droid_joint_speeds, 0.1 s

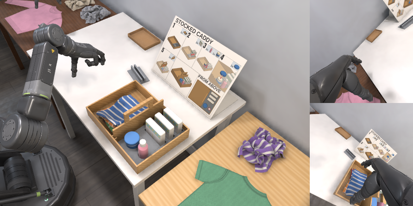R joints 138 52 -90 104 96 -85 43, 488 -205 1115, 0 0 -100, 98 21 0, 96, tips 15 -12 123, 24 106 124, 6 106 125, -10 40 66, -22 39 59. L joints 124 72 -73 102 88 -95 28, 473 382 1093, 0 0 -100, -100 2 0, 96, tips 15 12 123, 24 -104 125, 6 -107 125, -10 -40 66, -22 -39 59. Torso joints 180. Base. Camera 345 -1006 1805, 31 57 -76, 88 -47 1

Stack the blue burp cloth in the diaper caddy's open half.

[0.04, -0.02, 0.00, 0.00, 0.02, -0.04, 0.05, 0.00, 0.000, 0.000, 0.000, 0.000, 0.000, 0.000, 0.000, 0.000, 0.000, 0.000, 0.000, 0.000, 0.000, 0.000, 0.000, 0.03, -0.03, 0.03, 0.03, 0.02, -0.06, 0.06, 0.00, 0.000, 0.000, 0.000, 0.000, 0.000, 0.000, 0.000, 0.000, 0.000, 0.000, 0.000, 0.000, 0.000, 0.000, 0.000, 0.002, 0.000, 0.000, 0.00]
